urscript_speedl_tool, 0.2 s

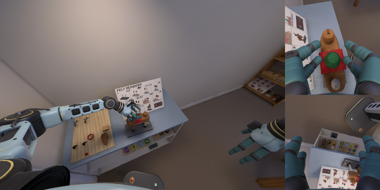R 412 421 113, -1 100 0, -80 -1 -60, 112, tips 19 -66 131, 19 66 131, -19 66 131, -19 -66 131. L -33 570 349, 71 70 10, 14 -1 -99, 43, tips 19 30 131, 19 -30 131, -19 -30 131, -19 30 131. Base. Camera 798, 0 73 68, 100 0 0

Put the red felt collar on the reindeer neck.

speedl(in_tool([0.000, 0.000, 0.000, 0.00, 0.00, 0.00]), a=5) # right
rq_move(0) # right
set_thumb([0.000, 0.000, 0.000]) # right
set_index([0.000, 0.000, 0.000]) # right
set_middle([0.000, 0.000, 0.000]) # right
set_ring([0.000, 0.000, 0.000]) # right
speedl(in_tool([0.068, 0.002, -0.065, 0.00, 0.00, 0.00]), a=5) # left
rq_move(155) # left
set_thumb([0.000, 0.000, 0.000]) # left
set_index([0.000, 0.000, 0.000]) # left
set_middle([0.000, 0.000, 0.000]) # left
set_ring([0.000, 0.000, 0.000]) # left
set_base([0.000, 0.000, 0.00])
